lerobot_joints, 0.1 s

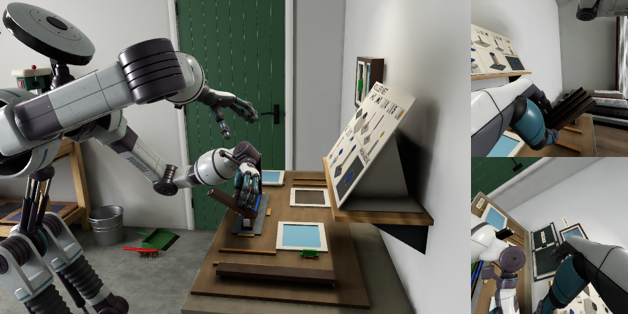R joints 131 12 -95 118 -135 74 -126, 602 243 394, 57 -11 -82, 51 82 24, 119, tips 21 -14 152, 30 130 154, 6 130 155. L joints 41 33 -13 108 96 -71 -21, 615 106 158, -20 -63 -75, -57 70 -44, 37, tips 21 -29 153, 30 -86 154, 6 -86 154. Torso joints 488. Base. Camera 805 -997 653, -17 94 -28, 99 17 -4
{"right_j1.pos": 130.5, "right_j2.pos": 11.6, "right_j3.pos": -94.6, "right_j4.pos": 118.2, "right_j5.pos": -135.0, "right_j6.pos": 73.6, "right_j7.pos": -126.2, "right_grip.pos": 100, "right_thumb_x.pos": 21.3, "right_thumb_y.pos": -13.6, "right_thumb_z.pos": 151.9, "right_index_x.pos": 29.9, "right_index_y.pos": 129.6, "right_index_z.pos": 153.6, "right_middle_x.pos": 5.8, "right_middle_y.pos": 130.3, "right_middle_z.pos": 154.5, "left_j1.pos": 40.8, "left_j2.pos": 33.3, "left_j3.pos": -12.7, "left_j4.pos": 107.5, "left_j5.pos": 96.0, "left_j6.pos": -71.0, "left_j7.pos": -21.0, "left_grip.pos": 31, "left_thumb_x.pos": 21.1, "left_thumb_y.pos": -28.8, "left_thumb_z.pos": 152.9, "left_index_x.pos": 29.8, "left_index_y.pos": -86.4, "left_index_z.pos": 154.3, "left_middle_x.pos": 5.7, "left_middle_y.pos": -86.3, "left_middle_z.pos": 154.3, "t1.pos": 488.0, "forward.pos": 0.0, "left.pos": 0.0, "turn_left.pos": 0.0}

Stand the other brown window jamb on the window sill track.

{"right_j1.pos": 129.7, "right_j2.pos": 13.5, "right_j3.pos": -95.3, "right_j4.pos": 118.9, "right_j5.pos": -135.8, "right_j6.pos": 73.9, "right_j7.pos": -125.2, "right_grip.pos": 100, "right_thumb_x.pos": 21.3, "right_thumb_y.pos": -13.5, "right_thumb_z.pos": 151.9, "right_index_x.pos": 30.0, "right_index_y.pos": 129.5, "right_index_z.pos": 153.6, "right_middle_x.pos": 5.7, "right_middle_y.pos": 130.2, "right_middle_z.pos": 154.5, "left_j1.pos": 38.1, "left_j2.pos": 33.2, "left_j3.pos": -9.4, "left_j4.pos": 107.5, "left_j5.pos": 98.2, "left_j6.pos": -69.6, "left_j7.pos": -15.2, "left_grip.pos": 18, "left_thumb_x.pos": 23.1, "left_thumb_y.pos": -53.7, "left_thumb_z.pos": 146.0, "left_index_x.pos": 29.6, "left_index_y.pos": -71.5, "left_index_z.pos": 150.4, "left_middle_x.pos": 5.9, "left_middle_y.pos": -76.6, "left_middle_z.pos": 151.3, "t1.pos": 488.6, "forward.pos": 0.0, "left.pos": -0.1, "turn_left.pos": 0.0}
